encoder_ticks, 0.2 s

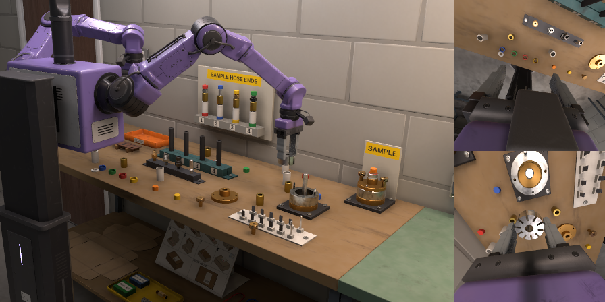R joints 149 37 -27 82 1 -62 -95, 444 -592 167, 0 0 -100, -98 20 0, 55. L joints 129 21 78 110 95 98 -127, 359 -5 307, 0 0 -100, 0 -100 0, 94. Torso joints 780. Base. Camera -957 -1215 646, 81 50 -30, 53 -85 2
3741,2466,1744,2986,2057,1338,972,55,3512,2289,2940,3303,3130,3167,600,94,780,0,0,2048

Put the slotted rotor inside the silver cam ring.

3778,2528,1703,2889,2056,1244,909,45,3513,2290,2940,3304,3130,3166,600,94,780,0,0,2048
